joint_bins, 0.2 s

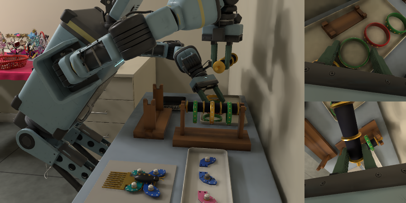R joints 154 36 -92 77 -72 108 153, 582 -246 233, 0 0 -100, 94 -33 0, 29. L joints 117 37 -88 113 -126 46 37, 582 19 21, 50 -59 -64, -77 -64 0, 69. Torso joints 233. Base. Camera 530 -1178 431, -16 93 -33, 99 17 -2

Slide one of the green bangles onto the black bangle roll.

128 128 128 128 128 128 128 42 133 128 132 129 136 133 128 142 128 128 128 128
